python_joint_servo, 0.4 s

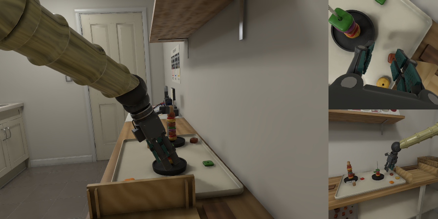R joints 126 41 49 111 -91 -52 -123, 790 -172 91, 40 7 -91, 17 -99 0, 50. Torso joints 568. Camera 656 -752 343, 22 96 -17, 97 -24 -5
arm.servo_j([2.195, 0.711, 0.852, 1.931, -1.587, -0.906, -2.142])
arm.gripper.move(0.050)
torso.move(0.568)

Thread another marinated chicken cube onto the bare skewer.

arm.servo_j([2.161, 0.748, 0.849, 1.850, -1.507, -0.904, -2.332])
